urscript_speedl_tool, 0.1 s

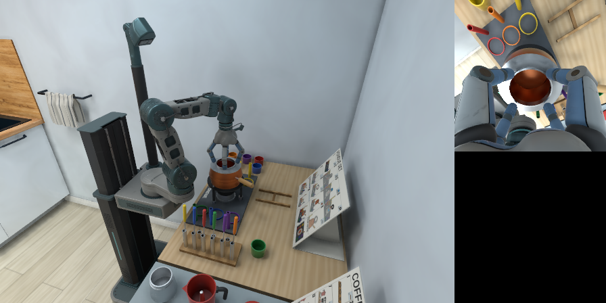R -6 593 969, 0 100 0, -6 0 -100, 88, tips 0 -54 157, 54 0 157, 0 54 157, -54 0 157. Base. Camera 1671, 0 49 87, 100 0 0

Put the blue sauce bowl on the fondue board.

speedl(in_tool([0.004, -0.006, -0.040, 0.00, 0.00, 0.00]), a=5)
rq_move(117)
set_thumb([0.000, 0.025, 0.000])
set_index([-0.024, 0.000, 0.006])
set_middle([0.000, -0.026, 0.001])
set_ring([0.026, 0.000, 0.000])
set_base([0.000, 0.000, 0.00])
